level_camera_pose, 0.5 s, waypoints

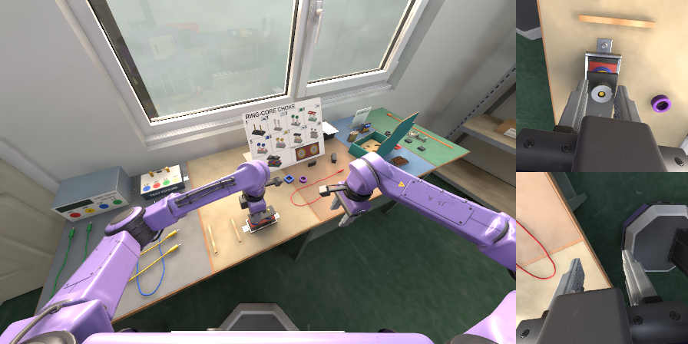R 268 511 283, 0 100 0, 18 0 -98, 51. L -12 554 310, 0 100 0, -32 0 95, 36. Base. Head 0 47. Camera 1394, 0 73 68, 100 0 0
R567628321500600500518500402051 L497639328500600500468500595036 B500500500 E500500

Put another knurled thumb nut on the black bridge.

L475633328500600501425499566039 E501500
